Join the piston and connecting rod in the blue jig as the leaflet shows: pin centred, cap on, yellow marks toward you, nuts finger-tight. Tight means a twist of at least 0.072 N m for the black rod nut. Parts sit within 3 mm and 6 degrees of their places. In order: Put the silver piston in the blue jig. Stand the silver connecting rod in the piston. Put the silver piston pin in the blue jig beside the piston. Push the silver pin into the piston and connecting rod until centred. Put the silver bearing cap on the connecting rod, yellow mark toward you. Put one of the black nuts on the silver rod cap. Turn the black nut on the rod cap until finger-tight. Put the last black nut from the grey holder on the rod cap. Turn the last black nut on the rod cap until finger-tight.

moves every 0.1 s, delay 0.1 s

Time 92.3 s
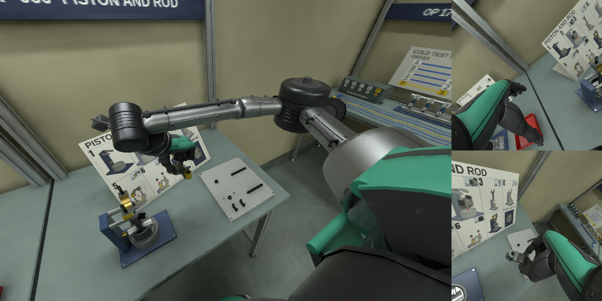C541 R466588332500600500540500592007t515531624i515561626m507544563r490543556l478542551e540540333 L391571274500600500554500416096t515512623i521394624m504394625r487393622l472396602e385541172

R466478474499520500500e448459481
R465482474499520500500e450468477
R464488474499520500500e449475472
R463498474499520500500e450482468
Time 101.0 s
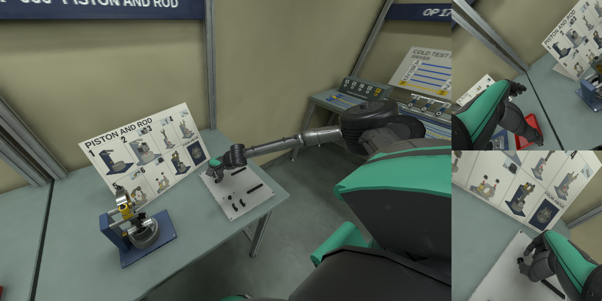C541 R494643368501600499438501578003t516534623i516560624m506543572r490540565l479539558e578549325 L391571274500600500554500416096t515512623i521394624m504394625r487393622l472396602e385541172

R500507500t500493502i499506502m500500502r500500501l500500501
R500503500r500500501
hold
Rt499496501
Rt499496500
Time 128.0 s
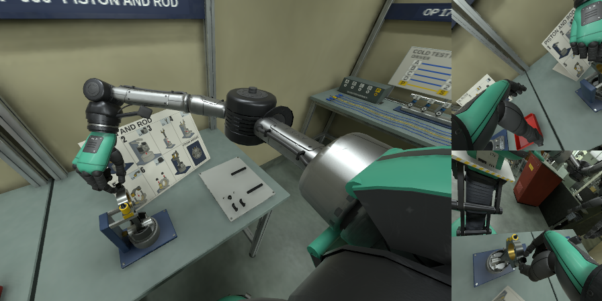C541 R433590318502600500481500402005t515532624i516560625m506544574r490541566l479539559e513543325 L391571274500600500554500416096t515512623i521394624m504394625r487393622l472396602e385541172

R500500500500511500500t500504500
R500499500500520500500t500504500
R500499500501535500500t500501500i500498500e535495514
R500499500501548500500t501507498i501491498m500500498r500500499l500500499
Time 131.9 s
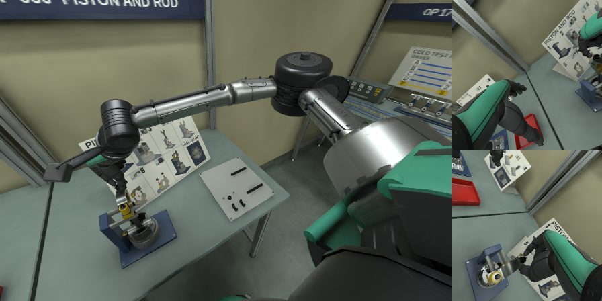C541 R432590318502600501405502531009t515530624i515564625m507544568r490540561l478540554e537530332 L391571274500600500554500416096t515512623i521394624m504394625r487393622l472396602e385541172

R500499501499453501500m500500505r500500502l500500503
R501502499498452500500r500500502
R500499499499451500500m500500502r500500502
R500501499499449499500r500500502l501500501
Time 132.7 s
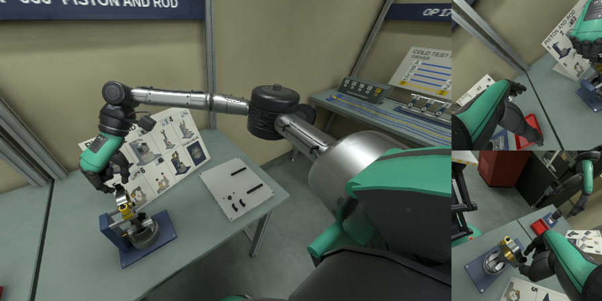C541 R433590318502600500451501413009t515530624i515564625m506543574r490540566l479539559e523543329 L391571274500600500554500416096t515512623i521394624m504394625r487393622l472396602e385541172

R500500499500478499500
R501500500500489499500
R501500500500495499500
hold
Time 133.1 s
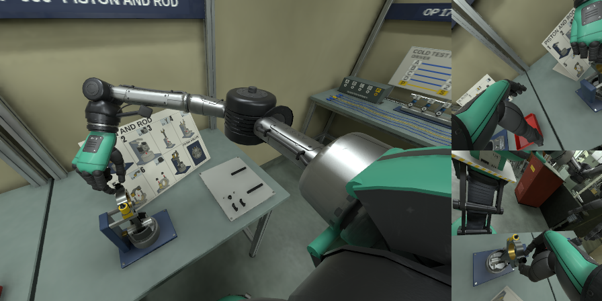C541 R433590318501600500486500401009t515530624i515565625m506543574r490540566l479539559e512543325 L391570274500600500554500416096t515512623i521394624m504394625r487393622l472396602e385541172

hold
hold
hold
R501500500501498500500t500505500i500496500
R501499501501496500500
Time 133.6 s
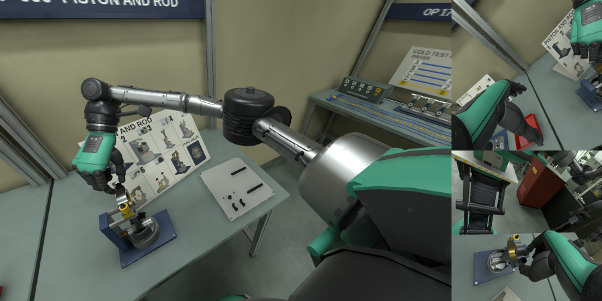C541 R433590318502600500487500401009t515530624i515565625m506543574r490540566l479539559e512543325 L391570274500600500554500416096t515512623i521394624m504394625r487393622l472396602e385541172

Ri500495500
R500500500500502500500t500502499i500497499
R500500500500510500500t500507497i501492497m500500498r500501498l500500499
R500500500500519500500t501513495i502488495m500500497r500500497l500500497e520500509
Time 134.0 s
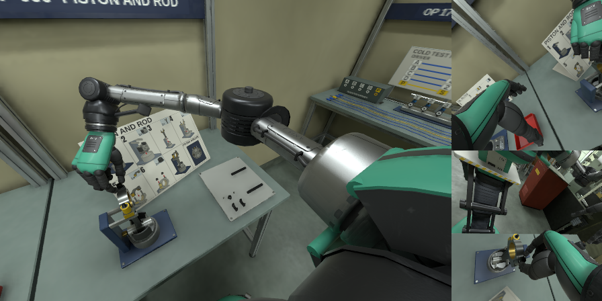C541 R433590318502600501490501401005t515533625i515561626m506543574r490540566l479539559e511543324 L391570274500600500554500416096t515512623i521394624m504394625r487393622l472396602e385541172

R500499500500533501500m500500497
R501499500500545501500t502512496i502489496m500500497r500500497l501500497e545495518
R501499501500551501500t502513496i502488496m500500497r500500497l501501498
R501498501500552501500m500500497l501501498
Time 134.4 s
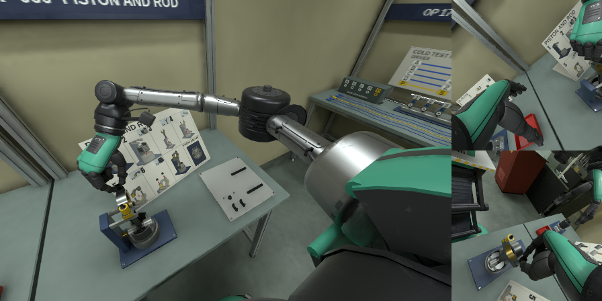C541 R433591318502600501450502413001t515535623i516559624m506544571r490540563l479539556e523543329 L391571274500600500554500416096t515512623i521394624m504394625r487393622l472396602e385541172

R500498500500551501500i502487496m500500497r500500497l500500498
R500499499500550501500t502513495i502486495m500500497l500500498e528477504
R499499499500548502500
R500499500500546501500t502514495m500500497r500501498l500501498e508478499
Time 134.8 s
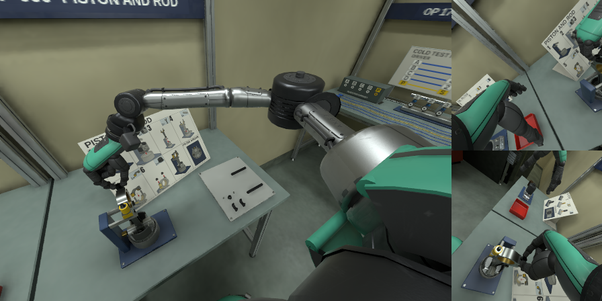C541 R433591318503600500406503466001t515536623i516559625m506544567r490540559l479540554e537536333 L391570274500600500554500416096t515512623i521394624m504394625r487393622l472396602e385541172

R500498500500546501500e500491499
R500498500501548501500
R499500500501551501500m500501498r499501499l500501499
R499498501500552500500
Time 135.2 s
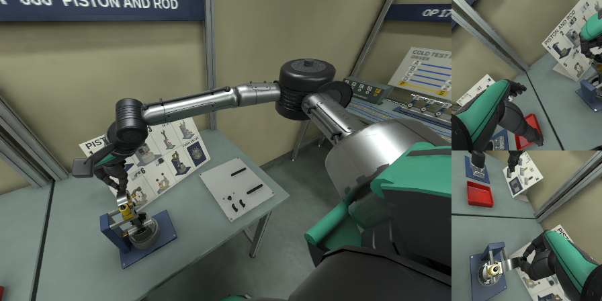C541 R433591318501600500404501529001t515536623i516558624m507544565r490541557l479541552e538532333 L391571274500600500554499416096t515512623i521394624m504394625r487393622l472396602e385541172

R499498501500553500500e462492491
R500498500501553500500r500501499
R500498500501553500500e454493484
R500498500501553499500
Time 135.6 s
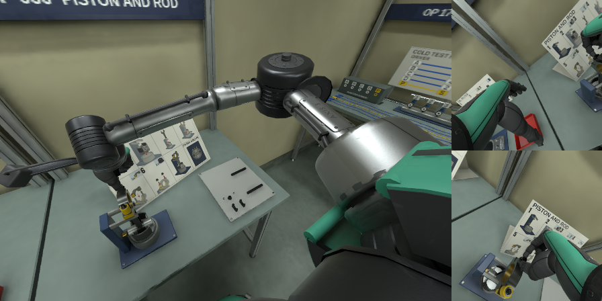C541 R433591319500600500447500585001t515535623i516558624m507545563r490542557l478541551e525529330 L391571274500600500554500416096t515512623i521394624m504394625r487393622l472396602e385541172

R500498500501548499500e457500480
R501498500500538499500
R501498500500525499500
R501498500500513499500
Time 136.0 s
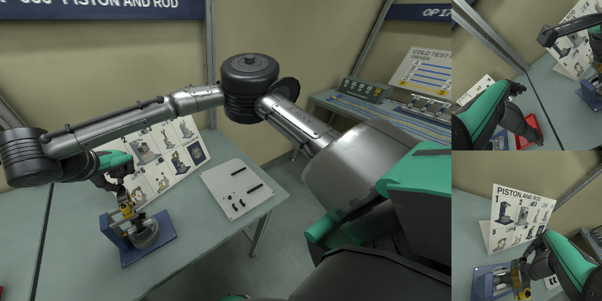C541 R433591319499600501508499600001t515535623i516558624m507545563r490542556l478541551e510529323 L391571274500600500554500416096t515512623i521394624m504394625r487393622l472396602e386541172

R501498500500505499500
hold
hold
hold
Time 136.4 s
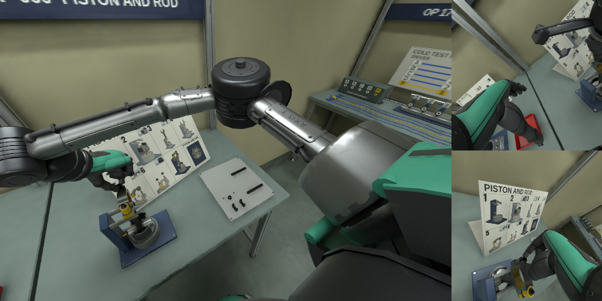C541 R433591319500600501520499598001t515535623i516558624m507545563r490542556l478541551e507530322 L391571274500600500554500416096t515512623i521394624m504394625r487393622l472396602e385541172

hold
hold
R500497500
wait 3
Rt501508498i501493498
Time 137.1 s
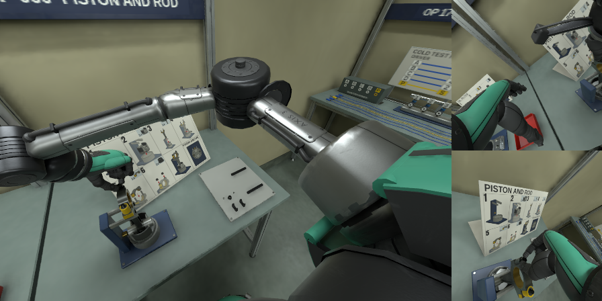C541 R433590319501600501520499598001t515535623i516558624m507545563r490542556l478541551e507530322 L391571274500600500554500416096t515512623i521394624m504394625r487393622l472396602e385541172

R500497500t500501500i500499500
R500496500500495500500t500499500i500501500
R500497500500486500500t500499500i500501500
R500499500500471500500t500498500i500502500e523493512
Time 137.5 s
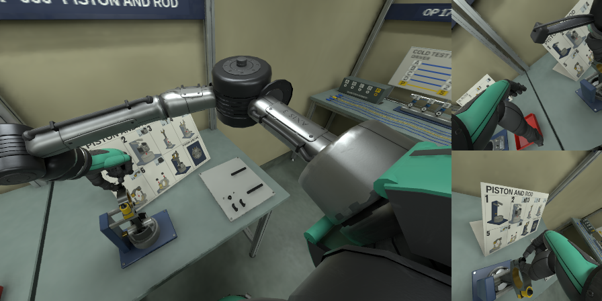C541 R433589319500600501516499599003t515534624i516559625m507545563r490542556l478541551e508530322 L391571274500600500554500416096t515512623i521394624m504394625r487393622l472396602e385541172

R501500500499457500500
R501500500499449500500t500498500m500500502r500499502l500499501e542493518
R501500500500447500500t500498500i499502500m500498504r500500503l500500503
R501500499500446500500i499502500m500498504r500499504l500499503
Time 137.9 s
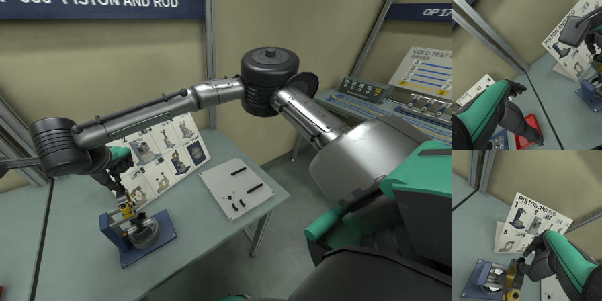C541 R433589319501600500458500591006t514532624i516561625m507545564r490542557l478541552e519528327 L391571274500600500554500416096t515512623i521394624m504394625r487393622l472396602e385541172

R501501499499446500500t501498500i500502500m500500503r500500504e541504511
R500500499499447500500i500502500m500500502r500500504l501498503
R500499500499449500500m500500502r500500503l501499503
R500501500499451500500t500499501m500500502l501499503
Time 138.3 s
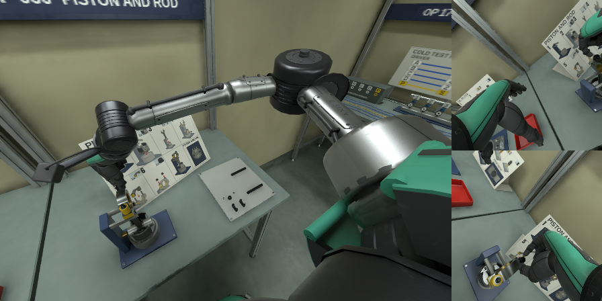C541 R433590318502600500408501540009t515530624i516564625m507543568r490541562l478539555e535528332 L391571274500600500554500416096t515512623i521394624m504394625r487393622l472396602e385541172

R500500500499452500500m500500502r500500502l500499502
R500500500499452500500m500500502r500500502l500500502
R500500500499452500500m500500502
R500501499498451500500m500500502r500499501l500500501
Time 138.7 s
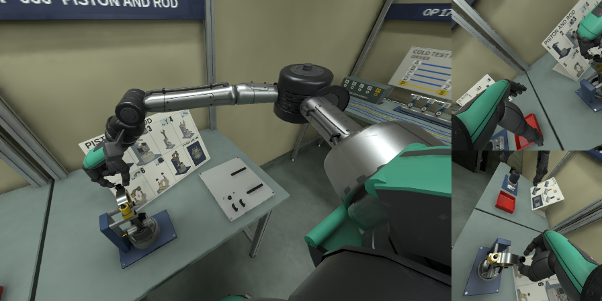C541 R433590318502600501403503474010t515529625i515564625m507543570r490541565l478539558e539534333 L391571274500600500554500416096t515512623i521394624m504394625r487393622l472396602e385541172

R500501499498449500500m499500502r500499501l500500501e470519495
R500501499499447500500m499500502
R500501499500446500500m500500502
R500501499499452499500
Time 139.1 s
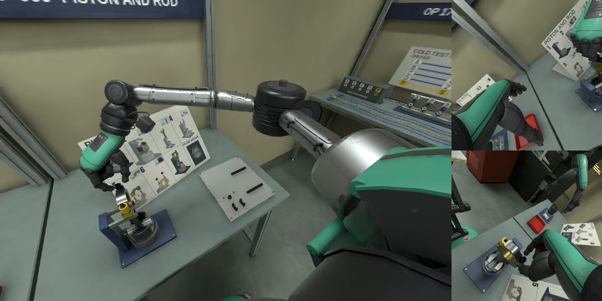C541 R433589318501600501443501418010t515529625i515564625m506543573r490540566l478539559e528541331 L391570274500600500554500416096t515512623i521394624m504394625r487393622l472396602e385541172

R500501499499464499500m500501502e463498484
R500501499500478499500
R501499500501489499500
R501501500501495499500
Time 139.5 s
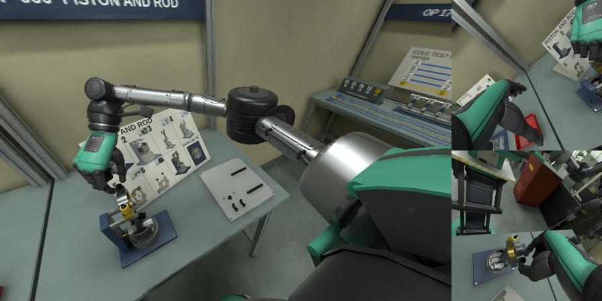C541 R433590318501600500484500401010t515529625i515564625m506544574r490540566l478539559e514543326 L391571274500600500554500416096t515512623i521394624m504394625r487393622l472396602e385541172

hold
R500500500
hold
hold
hold
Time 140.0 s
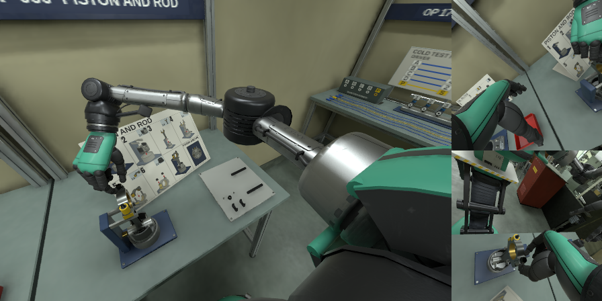C541 R433590318502600501487501401010t515529625i515564625m506544575r490540566l478539559e512542325 L391571274500600500554500416096t515512623i521394624m504394625r487393622l472396602e385541172

hold
R500501500
hold
hold
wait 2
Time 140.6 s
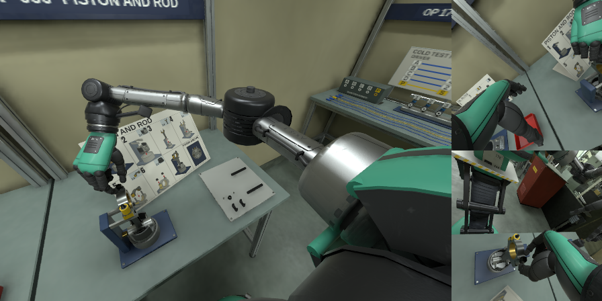C541 R433591318502600501487501401010t515529625i515564625m506544575r490540566l478539559e512543325 L391571274500600500554500416096t515512623i521394624m504394625r487393622l472396602e385541172

R500500499499501500500t500506500i500497501
hold
R500500499500502500500t500506499i500496500
R500500500500504500500t500504500i501494500
R500499500500510500500t500501500i501494500
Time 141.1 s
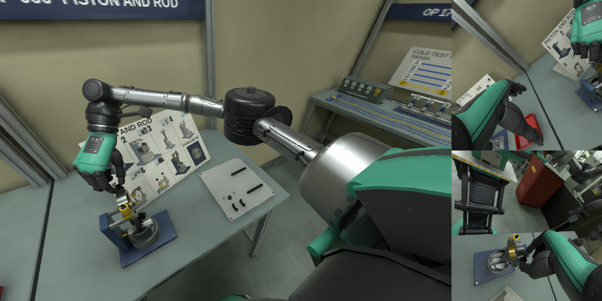C541 R433591318502600500485501401003t515534625i516561626m506544575r490540566l478539559e512543325 L391571274500600500554500416096t515512623i521394624m504394625r487393622l472396602e385541172

R500499500500520500500i500499500
R500500500501536501500t501509497i501494497m500500499r500500499l501500499e537498516
R500500501500549501500t502516494i501488495m500500497r500500497l501500497
R501499501500556501500t503519493i503484494
